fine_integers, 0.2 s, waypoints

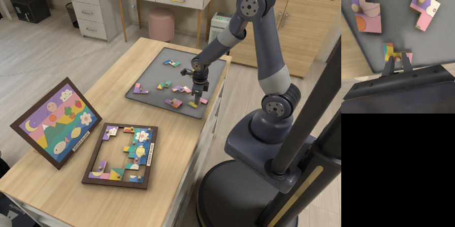R 411 43 831, 0 0 -100, 48 -88 0, 23. Base. Camera -101 755 1645, 48 -49 -72, -72 -70 0
41061,4259,83071,-30435,-7773,39,2299,0,0,0

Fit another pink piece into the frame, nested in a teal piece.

41072,4276,83056,-30432,-7775,35,38,5,-10,-4
